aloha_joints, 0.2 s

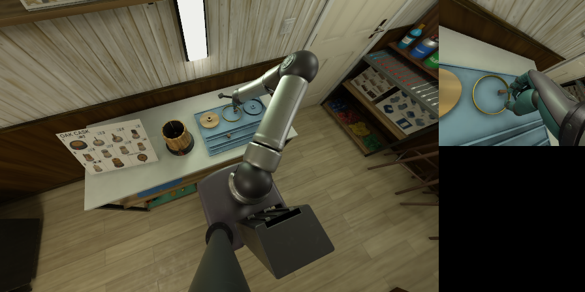R joints 45 63 33 96 -123 27 108, 592 -201 143, 0 0 -100, 87 -49 0, 17, tips 15 31 125, 21 63 126, 4 63 125, -12 63 122, -28 65 109. Torso joints 875. Base. Camera 0 131 919, 41 -15 -90, -35 -94 0
[0.787, 1.101, 0.572, 1.677, -2.147, 0.479, 1.891, 0.18, 0.015, 0.031, 0.125, 0.021, 0.063, 0.126, 0.004, 0.063, 0.125, -0.012, 0.063, 0.122, -0.028, 0.065, 0.109, 0.875, 0.000, 0.000, 0.000]

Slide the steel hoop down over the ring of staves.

[0.794, 1.169, 0.521, 1.532, -2.005, 0.518, 1.882, 0.18, 0.015, 0.031, 0.125, 0.021, 0.062, 0.126, 0.004, 0.063, 0.125, -0.013, 0.063, 0.122, -0.027, 0.065, 0.109, 0.875, 0.000, 0.000, 0.000]
